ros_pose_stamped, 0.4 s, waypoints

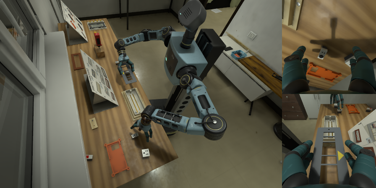R 405 -90 146, -22 79 -57, 96 26 0, 80, tips 19 -48 131, 19 48 131, -19 50 131, -19 -50 131. L 347 388 73, 11 10 -99, -70 71 -1, 112, tips 19 66 131, 19 -66 131, -19 -66 131, -19 66 131. Base. Camera 462 680 933, -15 -56 -81, -99 13 9
right_pose: {position: {x: 0.4047, y: -0.0904, z: 0.1458}, orientation: {x: -0.537, y: -0.704, z: -0.282, w: 0.369}}
right_gripper: {position: 0.0796}
right_thumb: {thumb_x: 0.0186, thumb_y: -0.0482, thumb_z: 0.1314}
right_index: {index_x: 0.0186, index_y: 0.0476, index_z: 0.1311}
right_middle: {middle_x: -0.0186, middle_y: 0.0502, middle_z: 0.1309}
right_ring: {ring_x: -0.0186, ring_y: -0.0503, ring_z: 0.1309}
left_pose: {position: {x: 0.3466, y: 0.3881, z: 0.0735}, orientation: {x: -0.380, y: 0.922, z: 0.025, w: 0.071}}
left_gripper: {position: 0.1117}
left_thumb: {thumb_x: 0.0188, thumb_y: 0.0661, thumb_z: 0.1310}
left_index: {index_x: 0.0186, index_y: -0.0658, index_z: 0.1308}
left_middle: {middle_x: -0.0186, middle_y: -0.0657, middle_z: 0.1313}
left_ring: {ring_x: -0.0186, ring_y: 0.0664, ring_z: 0.1311}
base: {forward: 0.0000, left: 0.0000, turn_left: 0.000}

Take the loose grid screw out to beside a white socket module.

right_pose: {position: {x: 0.4048, y: -0.0904, z: 0.1459}, orientation: {x: -0.537, y: -0.704, z: -0.282, w: 0.369}}
right_gripper: {position: 0.0799}
right_thumb: {thumb_x: 0.0186, thumb_y: -0.0481, thumb_z: 0.1316}
right_index: {index_x: 0.0186, index_y: 0.0479, index_z: 0.1311}
right_middle: {middle_x: -0.0186, middle_y: 0.0062, middle_z: 0.1248}
right_ring: {ring_x: -0.0186, ring_y: -0.0063, ring_z: 0.1248}
left_pose: {position: {x: 0.3838, y: 0.3163, z: 0.0880}, orientation: {x: -0.584, y: 0.810, z: -0.022, w: 0.051}}
left_thumb: {thumb_x: 0.0189, thumb_y: 0.0663, thumb_z: 0.1309}
left_index: {index_x: 0.0186, index_y: -0.0657, index_z: 0.1312}
left_middle: {middle_x: -0.0186, middle_y: -0.0654, middle_z: 0.1313}
left_ring: {ring_x: -0.0186, ring_y: 0.0655, ring_z: 0.1310}
